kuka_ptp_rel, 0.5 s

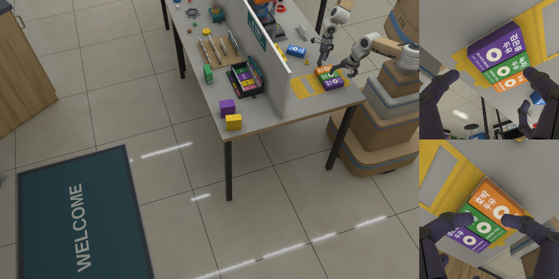R joints 110 0 -130 69 -53 32 -55, 477 -112 848, 0 7 -100, -77 -63 -4, 33, tips 0 -27 130, 0 22 131. L joints 101 6 -104 80 -60 14 -37, 431 15 864, 2 -31 -95, 90 -40 15, 88, tips 0 55 146, 0 -49 147. Torso joints 436. Base. Camera 1429 1253 2342, -12 -57 -81, -96 27 -5

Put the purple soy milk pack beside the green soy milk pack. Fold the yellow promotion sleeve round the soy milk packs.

R: PTP_REL {A1 -2.90, A2 -1.39, A3 -0.86, A4 -7.29, A5 -5.15, A6 0.53, A7 -24.45}
R: GRIP(23.6)
R: SET_thumb({thumb_x 0.0, thumb_y 0.4, thumb_z -1.3})
R: SET_index({index_x 0.0, index_y -2.0, index_z -1.0})
L: PTP_REL {A1 7.14, A2 -3.15, A3 -8.75, A4 9.33, A5 1.99, A6 1.53, A7 -33.68}
L: GRIP(52.2)
L: SET_thumb({thumb_x 0.0, thumb_y -12.2, thumb_z -5.9})
L: SET_index({index_x 0.0, index_y 17.5, index_z -16.5})
